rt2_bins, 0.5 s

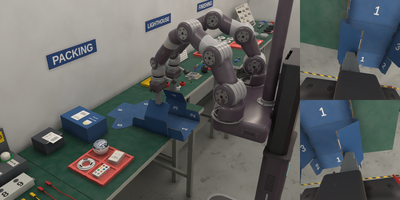R 470 -95 193, 1 0 -100, 1 -100 0, 0. L 467 80 194, 0 1 -100, 0 -100 -1, 0. Base. Camera -229 1212 911, 49 -74 -47, -84 -54 -3

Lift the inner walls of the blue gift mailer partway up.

0 147 96 160 128 128 128 255 127 139 155 128 128 128 255 128 128 128
